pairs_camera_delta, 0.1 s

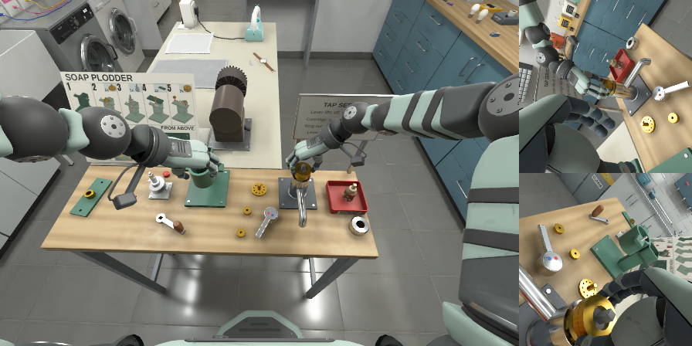R 125 -10 646, 0 59 80, -100 -1 0, 41, tips 12 13 104, 20 66 106, 5 67 105, -9 36 47. L -128 1 480, -7 35 94, -97 19 -14, 40, tips 13 -13 105, 20 -65 105, 5 -66 105, -8 -33 55. Base. Head 0 53. Camera 645, 0 -60 -80

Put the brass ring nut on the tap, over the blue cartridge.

R: position x=+0 y=+3 z=+4 grip=-15 thumb thumb_x=+2 thumb_y=+22 thumb_z=-5 index index_x=-1 index_y=-11 index_z=-1 middle middle_x=+0 middle_y=-11 middle_z=-2 ring ring_x=+0 ring_y=+0 ring_z=+1 | L: position x=+0 y=+0 z=+0 grip=+1 thumb thumb_x=+0 thumb_y=+1 thumb_z=+0 middle middle_x=+0 middle_y=+0 middle_z=+0 ring ring_x=+0 ring_y=+0 ring_z=+0 | base forward=+0 left=+0 turn_left=+0.0
